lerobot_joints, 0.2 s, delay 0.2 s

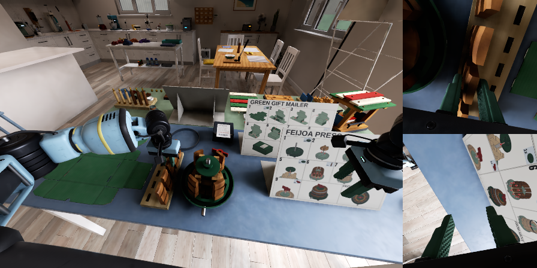R joints 121 74 -94 118 -87 92 -34, 419 -375 220, 0 -1 -100, 98 -22 0, 48. L joints 100 40 -85 101 -101 88 -120, 500 186 117, 0 -1 -100, 1 100 -1, 23. Torso joints 431. Base. Camera 183 10 588, 73 9 -67, 12 -99 0
{"right_j1.pos": 121.0, "right_j2.pos": 74.0, "right_j3.pos": -94.1, "right_j4.pos": 117.7, "right_j5.pos": -87.3, "right_j6.pos": 91.8, "right_j7.pos": -33.9, "right_grip.pos": 43, "left_j1.pos": 99.5, "left_j2.pos": 39.6, "left_j3.pos": -84.6, "left_j4.pos": 100.7, "left_j5.pos": -101.4, "left_j6.pos": 88.0, "left_j7.pos": -119.6, "left_grip.pos": 21, "t1.pos": 431.5, "forward.pos": 0.0, "left.pos": 0.0, "turn_left.pos": 0.0}

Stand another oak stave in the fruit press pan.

{"right_j1.pos": 121.0, "right_j2.pos": 74.0, "right_j3.pos": -94.1, "right_j4.pos": 117.7, "right_j5.pos": -87.3, "right_j6.pos": 91.8, "right_j7.pos": -33.9, "right_grip.pos": 43, "left_j1.pos": 100.0, "left_j2.pos": 39.7, "left_j3.pos": -84.2, "left_j4.pos": 101.0, "left_j5.pos": -100.9, "left_j6.pos": 88.6, "left_j7.pos": -119.4, "left_grip.pos": 0, "t1.pos": 431.5, "forward.pos": 0.0, "left.pos": 0.0, "turn_left.pos": 0.0}
